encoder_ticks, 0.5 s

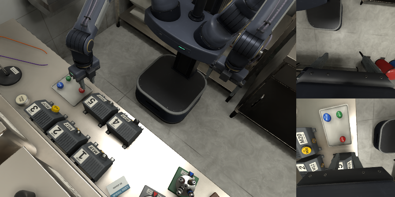R joints -12 63 -2 54 -21 63 -68, 652 -102 103, 9 1 -100, -100 4 -9, 38. L joints 2 4 -16 125 -25 48 -2, 316 325 164, 0 0 -100, 0 100 0, 110. Torso joints 468. Camera 893 351 840, -42 -26 -87, -64 77 8
1917,2766,2027,2660,1809,2764,1269,38,2072,2088,1872,3465,1768,2599,2029,110,468

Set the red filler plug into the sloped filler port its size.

2007,2856,2099,2527,1760,2849,846,38,2072,2088,1872,3466,1767,2599,2030,110,468
